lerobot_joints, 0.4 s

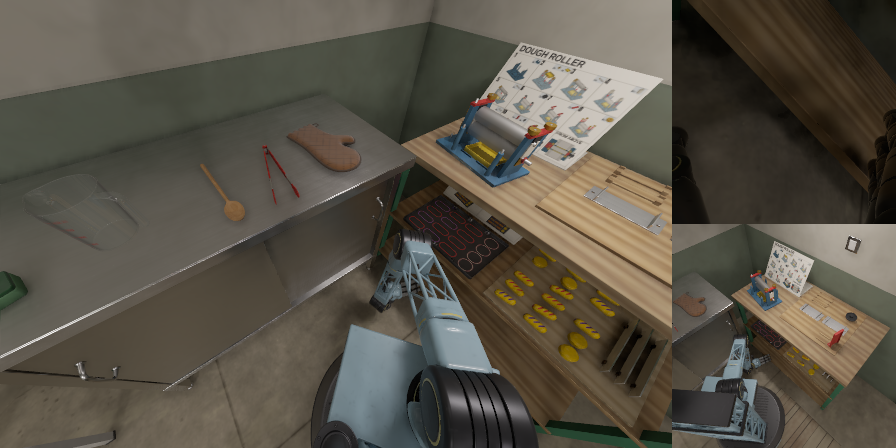R joints -10 107 6 85 36 -73 56, 671 13 79, 76 -41 -50, -11 -84 53, 152, tips 0 -112 164, 30 109 169, 0 109 169, -30 109 168. Torso joints 225. Base. Head 17 52. Camera 23 243 1370, 59 17 -79, 29 -96 1
{"j1.pos": -10.2, "j2.pos": 107.0, "j3.pos": 5.9, "j4.pos": 84.8, "j5.pos": 35.9, "j6.pos": -72.5, "j7.pos": 56.0, "grip.pos": 100, "thumb_x.pos": 0.0, "thumb_y.pos": -111.7, "thumb_z.pos": 164.1, "index_x.pos": 30.3, "index_y.pos": 109.1, "index_z.pos": 168.7, "middle_x.pos": 0.0, "middle_y.pos": 109.1, "middle_z.pos": 168.6, "ring_x.pos": -30.3, "ring_y.pos": 109.1, "ring_z.pos": 168.3, "t1.pos": 225.2, "forward.pos": 0.0, "left.pos": 0.0, "turn_left.pos": 0.0, "pan.pos": 16.6, "tilt.pos": 51.6}

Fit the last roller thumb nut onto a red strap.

{"j1.pos": -10.3, "j2.pos": 107.1, "j3.pos": 5.8, "j4.pos": 84.8, "j5.pos": 36.0, "j6.pos": -72.7, "j7.pos": 56.0, "grip.pos": 100, "thumb_x.pos": 0.0, "thumb_y.pos": -115.6, "thumb_z.pos": 161.6, "index_x.pos": 30.3, "index_y.pos": 108.4, "index_z.pos": 169.0, "middle_x.pos": 0.0, "middle_y.pos": 109.1, "middle_z.pos": 168.8, "ring_x.pos": -30.3, "ring_y.pos": 109.1, "ring_z.pos": 168.2, "t1.pos": 225.2, "forward.pos": 0.0, "left.pos": 0.0, "turn_left.pos": 0.0, "pan.pos": 16.5, "tilt.pos": 51.6}
